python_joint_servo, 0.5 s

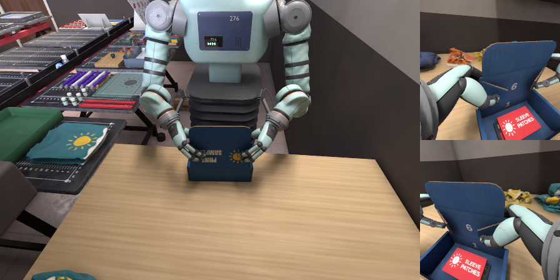R joints 23 14 -15 109 61 -79 67, 483 -31 126, -5 74 -67, 100 6 -1, 18, tips 12 23 104, 17 53 105, 3 54 105. L joints 17 14 -10 115 59 -82 69, 475 81 126, 5 -74 -67, -100 -7 0, 15, tips 12 -25 102, 18 -52 104, 3 -52 104. Torso joints 310. Base. Camera 941 62 562, -76 -11 -64, -12 99 -3
right.servo_j([0.406, 0.236, -0.268, 1.895, 1.072, -1.378, 1.165])
right.gripper.move(0.018)
right.move_thumb(0.012, 0.023, 0.104)
right.move_index(0.017, 0.053, 0.105)
right.move_middle(0.003, 0.054, 0.105)
left.servo_j([0.291, 0.239, -0.166, 2.016, 1.025, -1.423, 1.199])
left.gripper.move(0.015)
left.move_thumb(0.012, -0.025, 0.102)
left.move_index(0.018, -0.052, 0.104)
left.move_middle(0.003, -0.052, 0.104)
torso.move(0.310)
base.move(0.000, 0.000, 0.000)

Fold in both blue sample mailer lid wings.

right.servo_j([0.375, 0.297, -0.231, 1.923, 1.143, -1.379, 1.138])
right.gripper.move(0.017)
right.move_thumb(0.012, 0.024, 0.104)
right.move_index(0.018, 0.052, 0.104)
right.move_middle(0.004, 0.054, 0.105)
left.servo_j([0.257, 0.298, -0.123, 2.047, 1.099, -1.424, 1.179])
left.gripper.move(0.013)
left.move_thumb(0.014, -0.026, 0.103)
